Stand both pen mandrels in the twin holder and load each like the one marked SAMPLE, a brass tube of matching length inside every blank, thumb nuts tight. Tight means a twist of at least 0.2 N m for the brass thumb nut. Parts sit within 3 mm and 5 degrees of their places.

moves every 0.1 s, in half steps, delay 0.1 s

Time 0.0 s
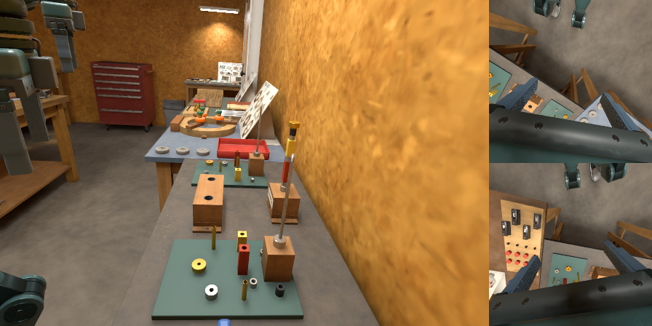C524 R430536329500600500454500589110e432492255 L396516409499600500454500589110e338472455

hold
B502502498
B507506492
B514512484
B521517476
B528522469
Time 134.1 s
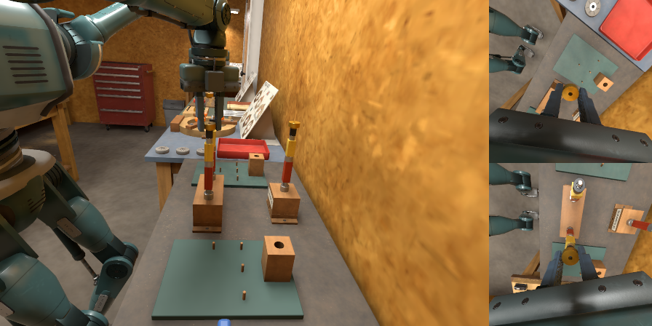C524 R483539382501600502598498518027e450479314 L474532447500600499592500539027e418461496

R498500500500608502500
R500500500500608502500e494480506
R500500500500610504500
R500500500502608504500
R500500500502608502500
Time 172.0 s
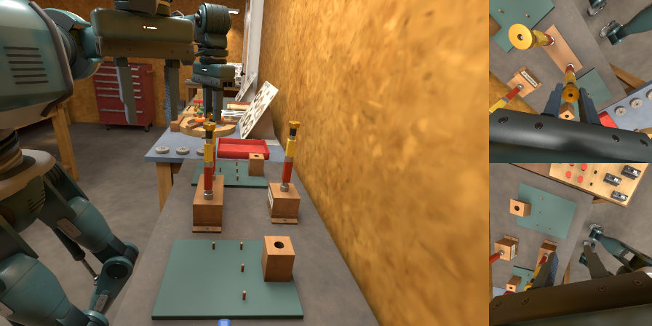C524 R468524338501600501417501445046e420464280 L481539407499600500441500581027e445488473

L500500500500534500500
L500500498500532500500
L500500498500532500500
L500500500500532500500
L500500500498534500500
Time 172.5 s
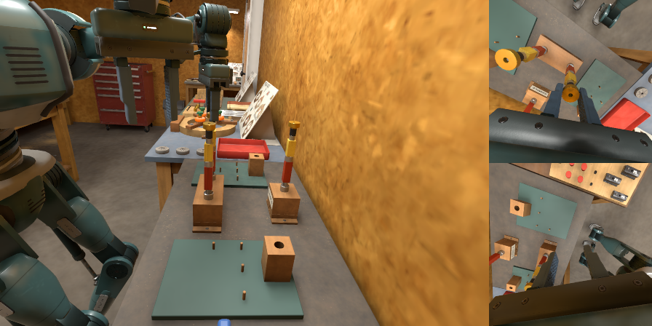C524 R468524338501600501417501445046e420464280 L481540407499600500469500595027e446489473

L500500500498532500500
L500500500500532500500
L500500498500532500500
L500500500500532500500
L500500500498534500500
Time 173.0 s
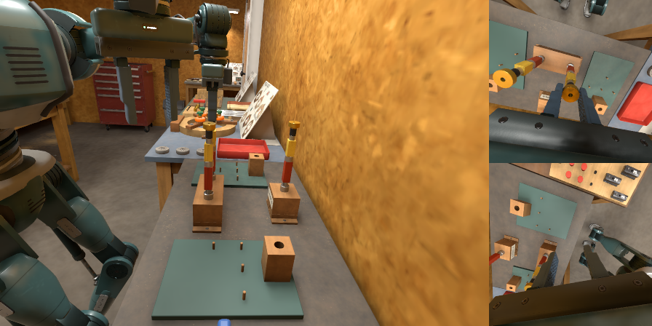C524 R468524338501600501417501445046e420464280 L481540407499600500499500600027e446490473

L500500500498534500500
L500500500500532500500
L500500498500524500500
L500500500498516500500
L500500500498512500500
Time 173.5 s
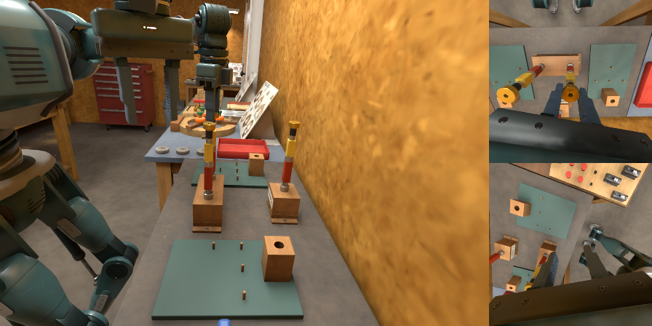C524 R468524338501600501417501445046e420464280 L481540407499600500522500597027e446490473

L500500500500512500500
L500500498500512500500
L500500500500512500500e498494502
L500500500500512500500
L500500500498512500500
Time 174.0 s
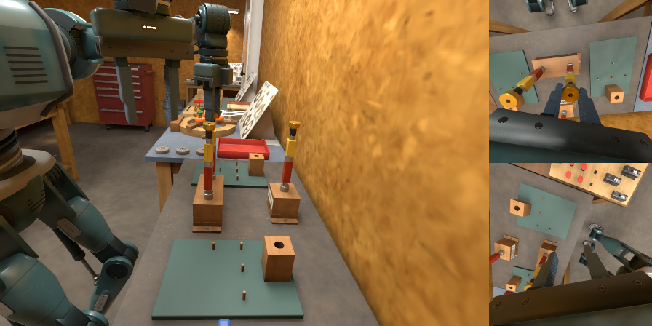C524 R468524338501600501417501445046e420464280 L481540407499600500532500595027e446490473

L500500500500512500500
L498500500500512500500
L500500500500496500500
hold
hold
